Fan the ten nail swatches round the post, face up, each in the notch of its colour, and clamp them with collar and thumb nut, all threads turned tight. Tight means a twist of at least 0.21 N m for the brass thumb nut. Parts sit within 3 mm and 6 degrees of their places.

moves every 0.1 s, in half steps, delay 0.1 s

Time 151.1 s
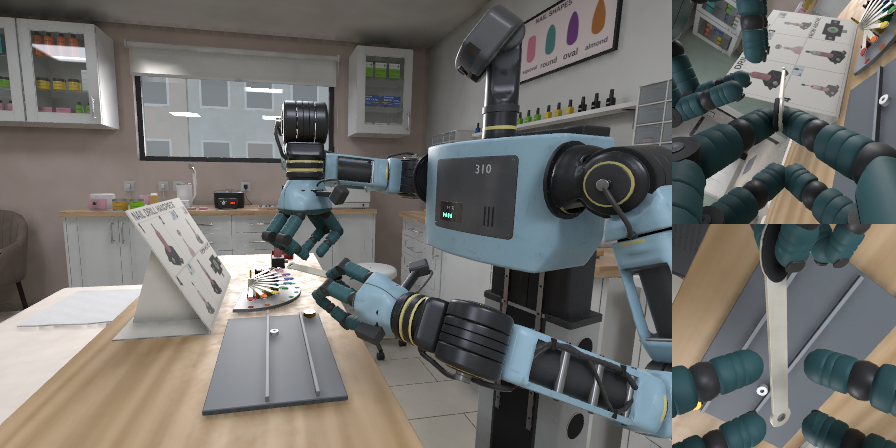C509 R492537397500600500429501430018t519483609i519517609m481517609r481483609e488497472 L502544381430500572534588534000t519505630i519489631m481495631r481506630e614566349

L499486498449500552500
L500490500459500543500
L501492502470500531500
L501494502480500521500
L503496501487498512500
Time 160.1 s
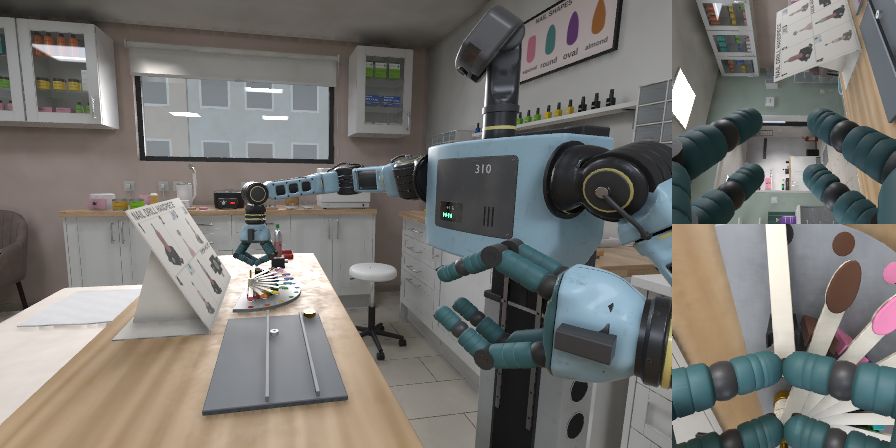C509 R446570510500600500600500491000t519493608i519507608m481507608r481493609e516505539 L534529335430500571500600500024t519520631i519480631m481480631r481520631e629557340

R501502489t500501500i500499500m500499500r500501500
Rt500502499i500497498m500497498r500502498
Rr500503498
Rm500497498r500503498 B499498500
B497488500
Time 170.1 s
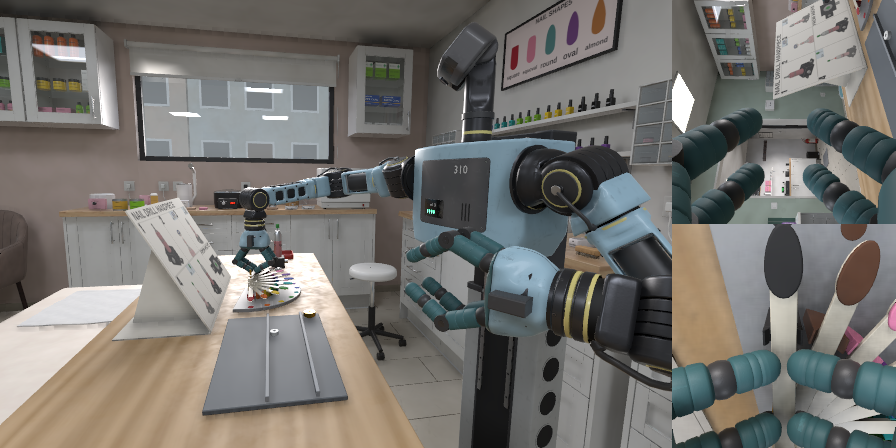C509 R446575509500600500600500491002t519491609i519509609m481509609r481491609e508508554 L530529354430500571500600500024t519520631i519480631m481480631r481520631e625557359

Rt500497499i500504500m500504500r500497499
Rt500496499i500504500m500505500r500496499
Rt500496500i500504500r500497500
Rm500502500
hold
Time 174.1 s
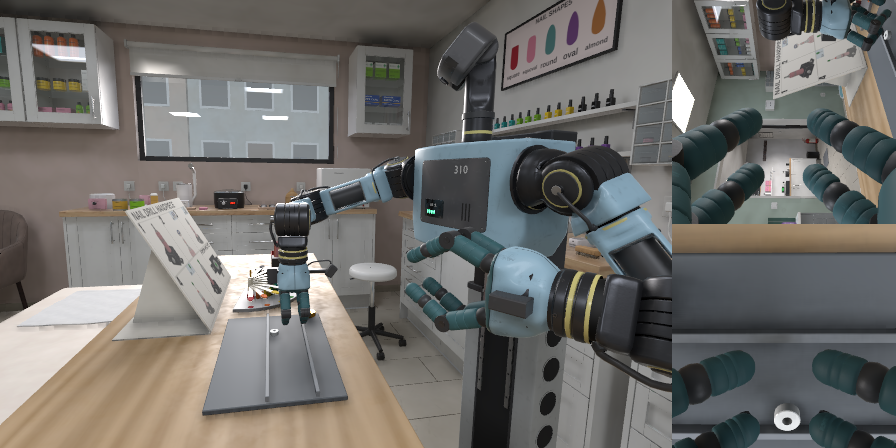C509 R483579432500600501518501402025t519479609i519521609m481521609r481479609e487525508 L531529354430500571500600500024t519520631i519480631m481480631r481520631e625557359

R471530495
R475530495
R485528499
R494524502
R499516503
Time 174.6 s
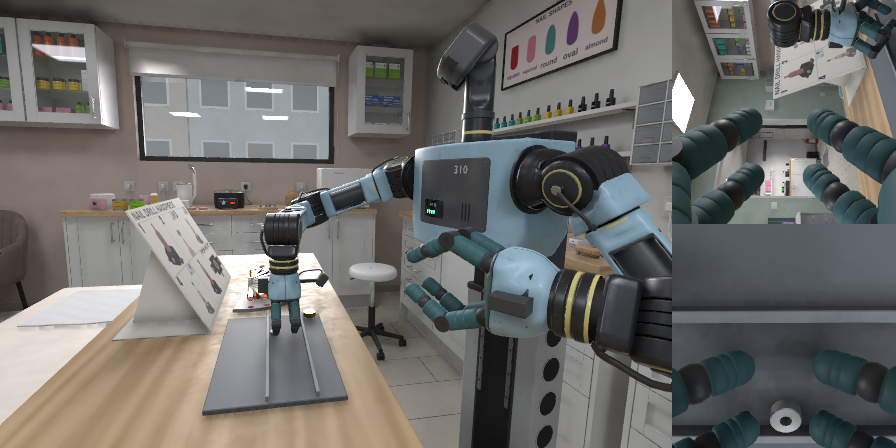C509 R478585431500600500518500402025t519479609i519521609m481521609r481479609e487527506 L530529354430500571500600500024t519520631i519480631m481480631r481520631e625557359

hold
Rr500499501
Rt500504501i500496501m500496501r500504501
hold
Rt500504501i500496501m500496501r500504501
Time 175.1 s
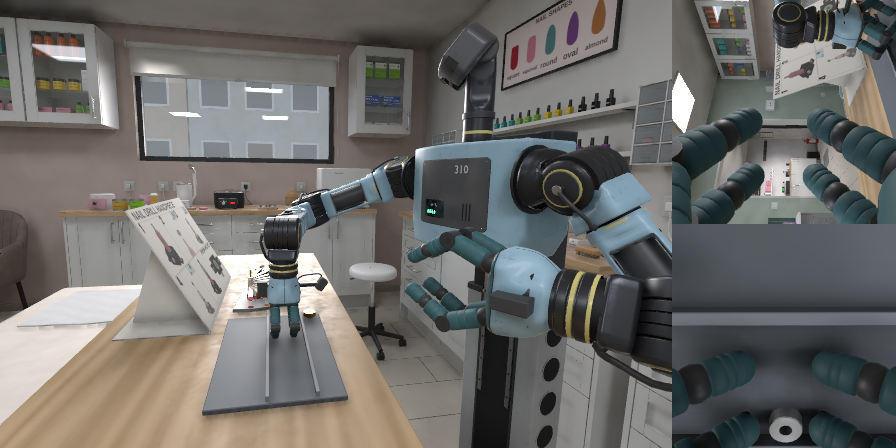C509 R478586431500600500518500402024t519480608i519520608m481520608r481480609e488527506 L531529354430500571500600500024t519520631i519480631m481480631r481520631e625557359

Rt500505500i500495500m500495500r500505500
Rt500505500i500495500m500495500r500505500
Rt500505500i500495500m500495500r500505500
Rt500505500i500496500m500501500r500499500
Rt500505500i500495500
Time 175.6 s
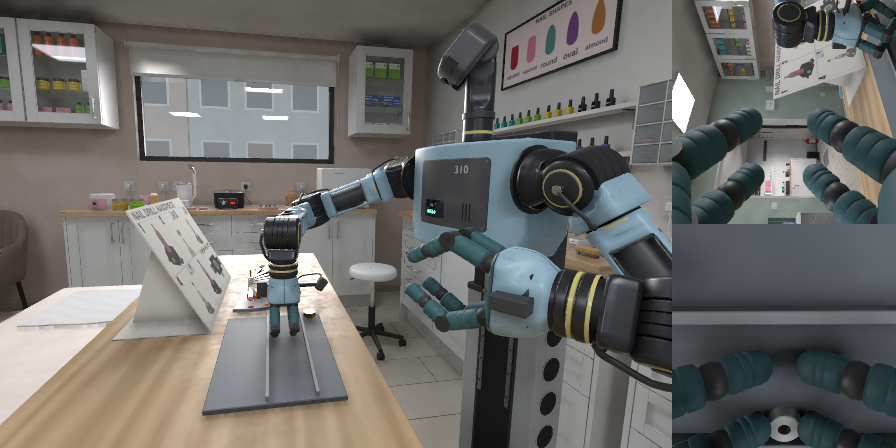C509 R478586430500600500518500402009t519488609i519513609m481514609r481486609e488527506 L531529354430500571500600500024t519520631i519480631m481480631r481520631e625557359

Rt500505500i500495500m500501500r500499500
Rt500504501i500496501
Rt500503501i500496501
Rt500500499i500499500m500499500r500501500
Rt500501498i500497497m500496498r500504498
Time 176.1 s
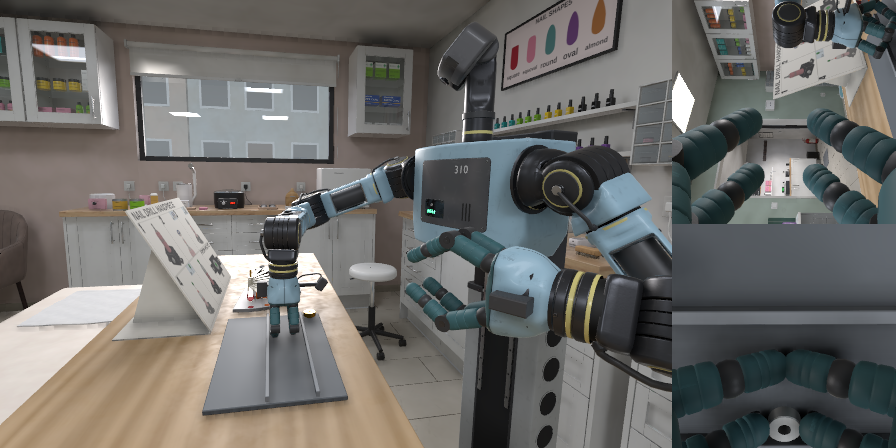C509 R478586431500600500518500402000t519495609i519507609m481515609r481485609e488527507 L531529354430500571500600500024t519520631i519480631m481480631r481520631e625557359

hold
Rt500502499i500497498m500496498r500504498
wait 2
R501484502
R500464506
R496446520500496500500
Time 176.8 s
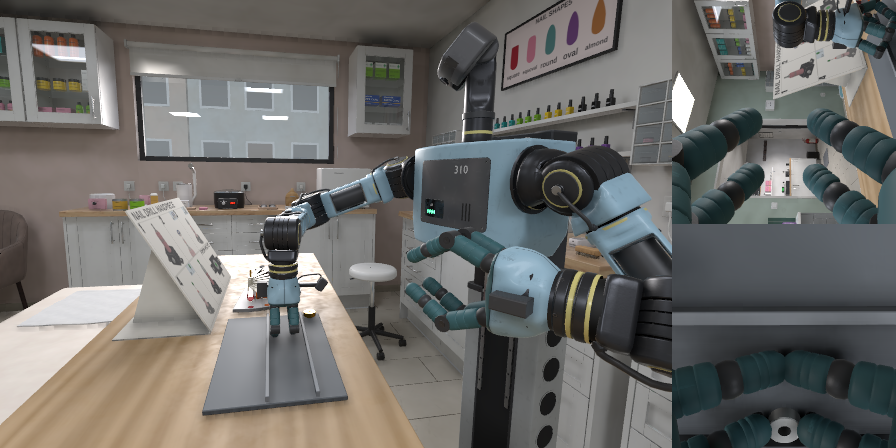C509 R478586431500600500518500402000t519494608i519507608m481514608r481486608e488527507 L531529354430500571500600500024t519520631i519480631m481480631r481520631e625557359

R491436543500488500500
R483434577500476500500
R474438609500466500500
R467442632500460500500e522456615
R465448646502458499500e533450622
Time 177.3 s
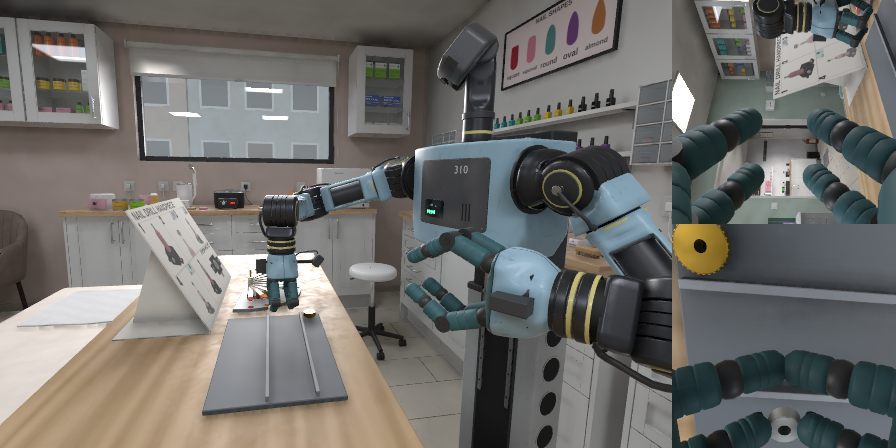C509 R475574440500600499528500404000t519494608i519507608m481514608r481486608e487522516 L531529354430499571500600500024t519520631i519480631m481480631r481520631e625557359

R462456651502456499500t500501500i500499500m500498500r500502500
R461464655502454499500
R462474657502452499500i500499499
R462484657502450499500t500501499m500498499r500502499
R462490657502450499500
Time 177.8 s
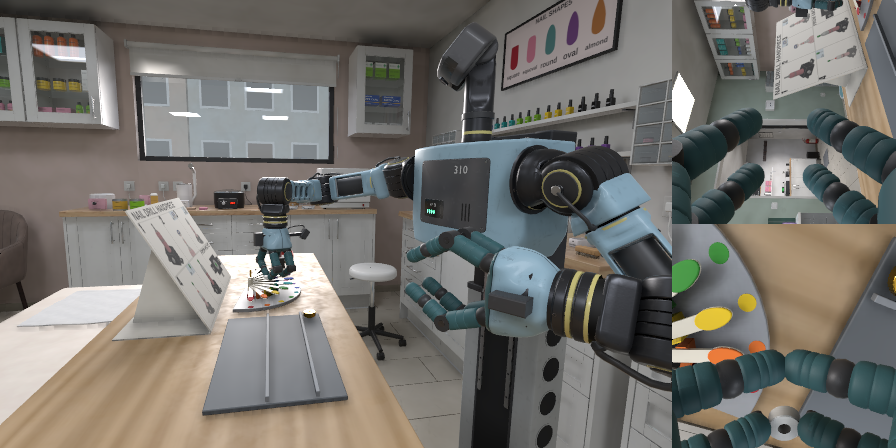C509 R467566470500600499556500417000t519494609i519507609m481515609r481485609e496513541 L531529354430500571500600500024t519520631i519480631m481480631r481520631e625557359

R462496657502450499500
R461498655502452499500
R463500653502454499500
R466502637503458501500
R472504616503462501500
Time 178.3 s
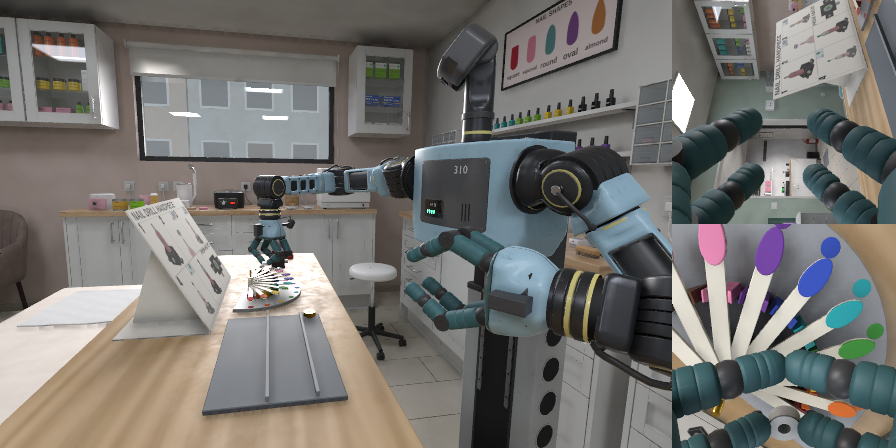C509 R459565500500600499581499441000t519494609i519507609m481515609r481485609e511506557 L530529354430500571500600500024t519520631i519480631m481480631r481520631e625557359

R475508579503468501500
R477512545503474501500
R483514520
R492514507
R499510503500496500500
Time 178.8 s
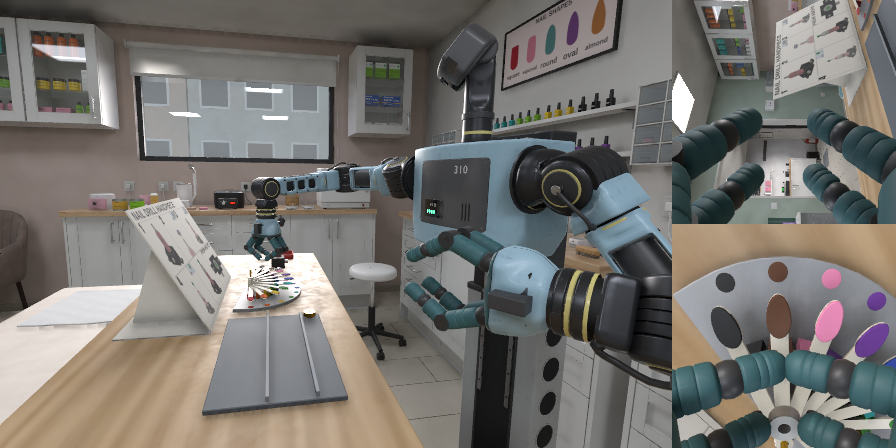C509 R453567516500600500591500459000t519494609i519507609m481515609r481485609e516504560 L530529354430500571500600500024t519520631i519480631m481480631r481520631e625557359

hold
hold
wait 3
R502498499
R503498497
hold
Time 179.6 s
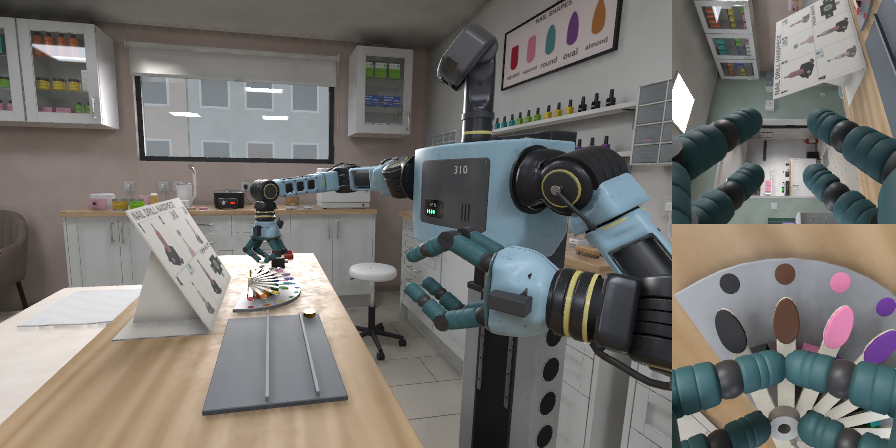C509 R453568516500600500592500461000t519494609i519507609m481515609r481485609e515504560 L530529354430500571500600500024t519520631i519480631m481480631r481520631e625557359

hold
hold
hold
R493500479
R484500457
R476502438
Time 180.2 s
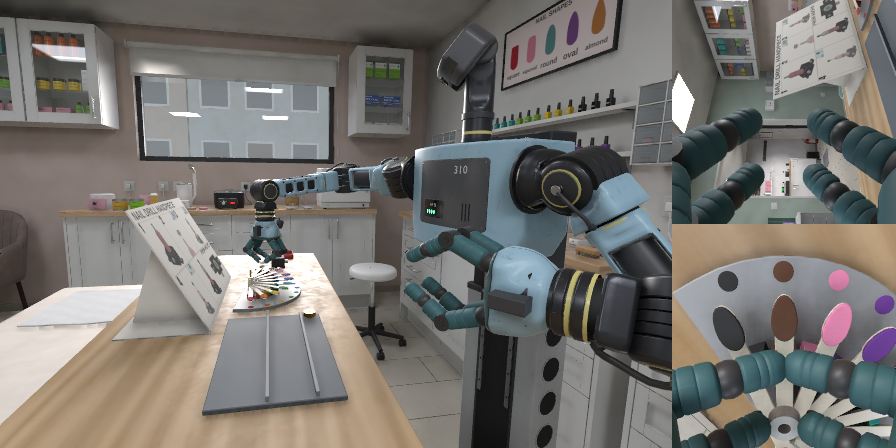C509 R453568515500600500592500461000t519494609i519507609m481515609r481485609e515505559 L530529354430500571500600500024t519520631i519480631m481480631r481520631e625557359

R472502431
R477502440
R484500457
R492502475
R498504488
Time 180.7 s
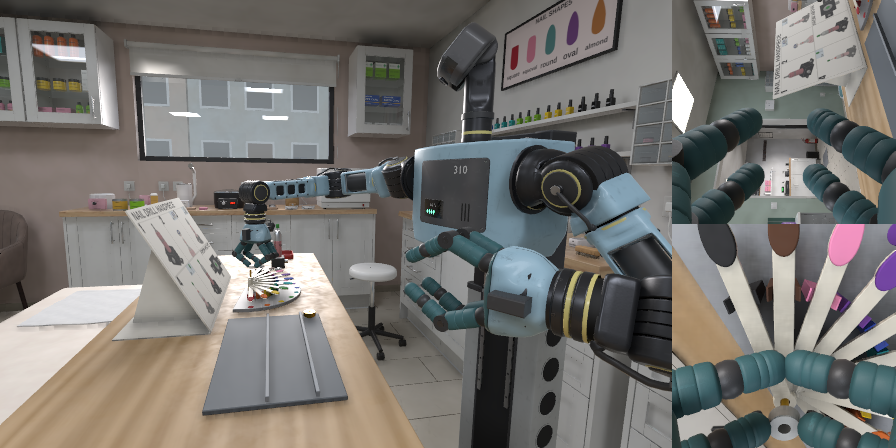C509 R448569504501600500592499461000t519494609i519507609m481515609r481485609e506509553 L530529354430500571500600500024t519520631i519480631m481480631r481520631e625557359

R501506496
R502506499
hold
R502502499
hold
